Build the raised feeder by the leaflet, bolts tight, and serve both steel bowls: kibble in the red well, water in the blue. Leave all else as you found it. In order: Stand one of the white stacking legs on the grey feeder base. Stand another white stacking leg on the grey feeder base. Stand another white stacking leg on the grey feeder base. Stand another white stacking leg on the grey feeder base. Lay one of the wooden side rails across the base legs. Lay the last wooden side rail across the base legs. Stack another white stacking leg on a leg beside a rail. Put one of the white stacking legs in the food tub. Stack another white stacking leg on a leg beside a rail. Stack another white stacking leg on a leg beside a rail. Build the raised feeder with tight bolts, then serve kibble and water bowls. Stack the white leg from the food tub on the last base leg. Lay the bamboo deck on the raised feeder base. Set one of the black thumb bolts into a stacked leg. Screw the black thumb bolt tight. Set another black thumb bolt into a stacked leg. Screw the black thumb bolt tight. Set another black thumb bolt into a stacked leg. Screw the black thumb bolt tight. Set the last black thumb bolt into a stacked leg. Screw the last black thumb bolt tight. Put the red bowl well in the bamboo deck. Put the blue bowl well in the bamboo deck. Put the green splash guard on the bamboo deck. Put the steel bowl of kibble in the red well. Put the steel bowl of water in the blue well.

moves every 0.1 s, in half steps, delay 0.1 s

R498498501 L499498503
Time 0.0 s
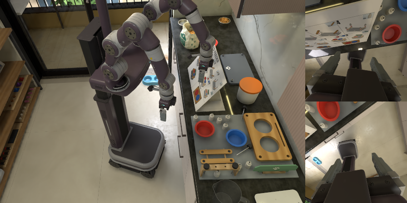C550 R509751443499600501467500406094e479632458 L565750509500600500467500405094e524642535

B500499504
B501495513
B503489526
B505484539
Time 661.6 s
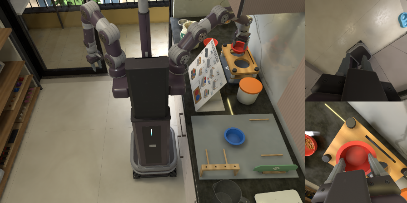C550 R646776605507599509578500438072e589687568 L390789574500600500574500567036e410667556

hold
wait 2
R496496498
hold
hold
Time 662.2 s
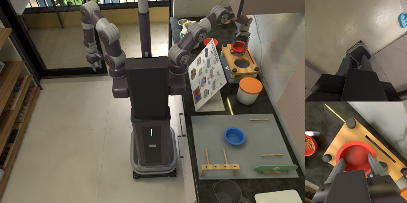C550 R646776605507599509578500438072e589687568 L390789575500600500574500567036e410667556

R498496499
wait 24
R498498499
R496506498498500499500
R495514497496500500500
R495520497495500502500
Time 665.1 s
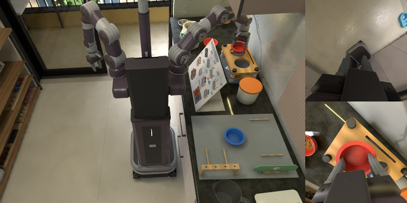C550 R646776606507599509578500438072e589687568 L390789574500600500574500567036e410667556

R496520498
R498520499
R498520499
R498520499
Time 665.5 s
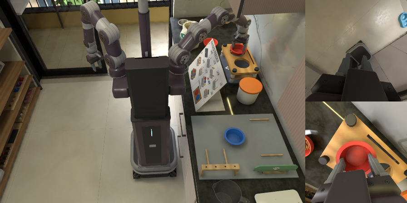C550 R645781606506600506578499438072e590690569 L390789575500600500574500567036e410667556

R499520497
R497522496
R497520496
R498510499
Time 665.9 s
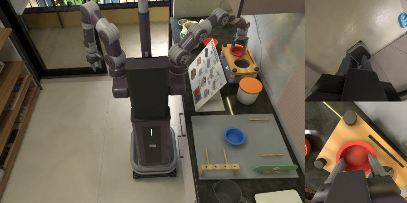C550 R645786605506600506578499438072e591693570 L390789575500600500574500567036e410667556

hold
R498500499
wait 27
R498500499500500500490
R498500499500500500490
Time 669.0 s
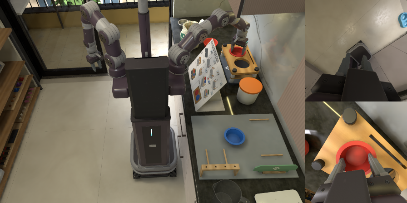C550 R645788605506600507578499438072e591694570 L390789574500600500574500567036e410667556

R498500499500500500489
hold
R499496497
hold
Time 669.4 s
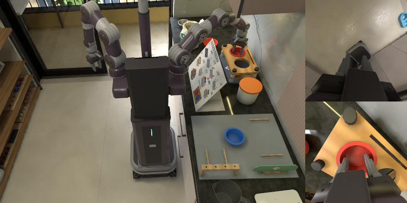C550 R645788606506600506578499438051e591694570 L390789575500600500574500567036e410667556

R499492497
R497480496
R495466496
R495450496
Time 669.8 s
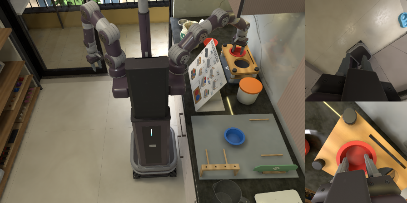C550 R645786605506600507578499438051e591693570 L390789575500600500574500567036e410667556

R495442496
R495448496
R496464498500502500500
R498482499
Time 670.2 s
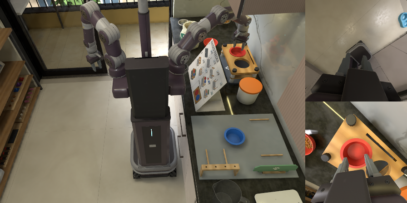C550 R645776605507600507578499438051e588687568 L390789574500600500574500567036e410667556

hold
hold
hold
B498500500
B490500500
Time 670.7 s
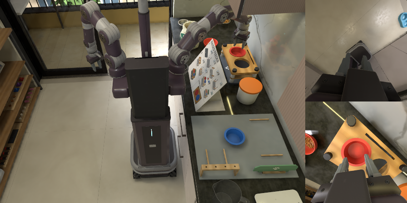C550 R645774605507600507578499437051e588686568 L390789575500600500574500567036e410667556

B477500500
B462500500
B451500500
B443500500
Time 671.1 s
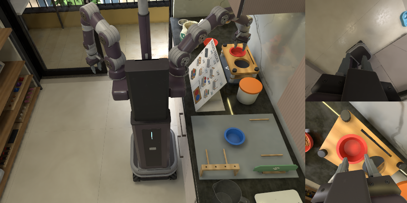C550 R645774597507600506578499437051e588686559 L391789567500600500574500567036e410667547

B439500500
B440500500
B445500500
B455500500
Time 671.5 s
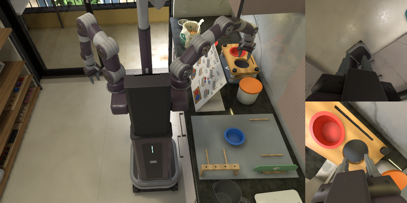C550 R646774571506600507578499437051e589686534 L391789540500600500574500567036e411667522

B467500500
B481500500
hold
hold
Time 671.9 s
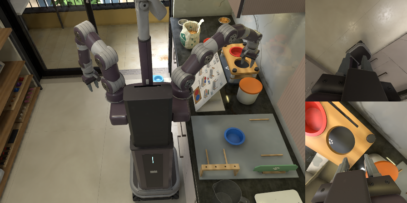C550 R646774555506600507578499437051e589686520 L392789525500600501574500567036e411667508

hold
hold
hold
R500496473500506500500
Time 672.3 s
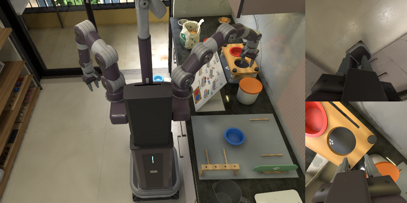C550 R646774557507600506578499437051e589686520 L392789527500600500574500567036e411667508

R501498452500512500500
R505498425500518500500
R506500403500524500500
R506500390500528500500
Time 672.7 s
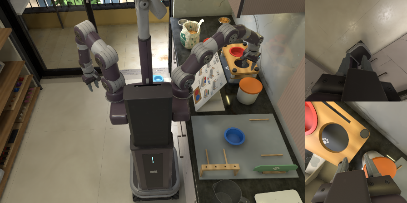C550 R647774548507600506573499431051e589683515 L392789526500600500574500567036e411667507

R506498385500530500500
R506498385500530500500
R505500387500530500500
R507500388500532500500
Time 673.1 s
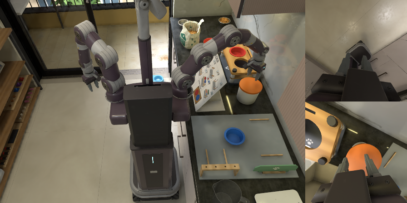C550 R649774524508599505557500418051e589678503 L392789526500600500574500567036e411667507

R507498388500532500500
R501500387500532500500
R494504388498532499500
R479510392497532501500
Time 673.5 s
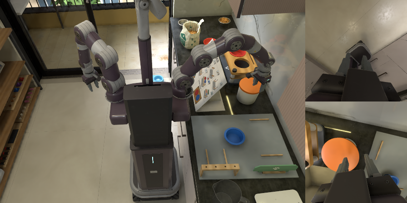C550 R651774501510599504536501407051e589676492 L392789526500600500574500567036e411667507

R465516397498532499500
R447522406500530500500
R435526413500530500500
R428528419497530501500
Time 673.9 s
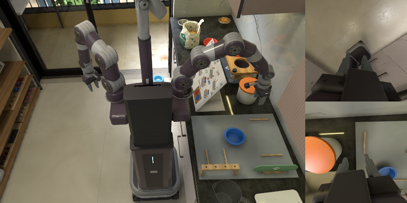C550 R645778479511599502514501401051e587674481 L392789526500600500574500567036e411667507

R427530421497530501500
R427530421497530501500
R427532421497532501500
R427530421497534501500
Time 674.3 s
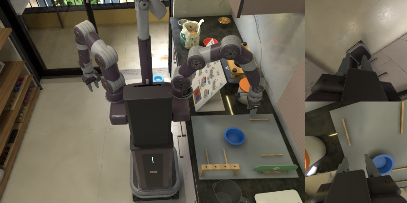C550 R630784462511599499492500400051e582672473 L392789526500600500574500567036e411667507

R425530420499536502500
R427530421500538500500
R431528427498536499500
R445522443497528501500
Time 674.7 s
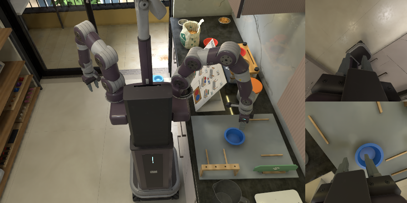C550 R615791445510599497467501406051e578673462 L392789526500600500574500567036e411667507

R461514461497520501500
R480508482
R494502495
R500500500499500502500
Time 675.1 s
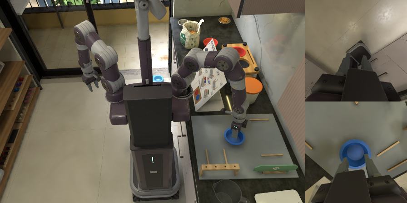C550 R607795436510599495453500412051e575675457 L392789526500600500574500567036e411667507

R500498500
hold
R499500502
R500512504
